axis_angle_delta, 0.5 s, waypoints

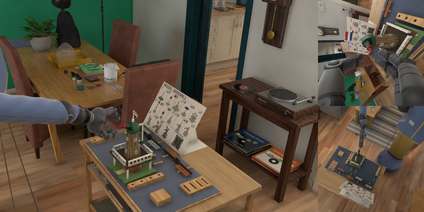R 630 -381 312, 69 49 -54, -44 -31 -84, 38, tips 0 -31 176, 15 29 178, -15 29 178. Base. Camera 332 -1804 1126, 30 84 -44, 95 -32 4

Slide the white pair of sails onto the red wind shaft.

position: -1.2 5.7 -1.0; rotation: -0.32 0.93 -0.17 11.2; gripper: 3.7; thumb: 0.0 0.0 0.0; index: 0.0 0.0 0.0; middle: 0.0 -0.1 0.0
base: 0.0 0.0 0.0
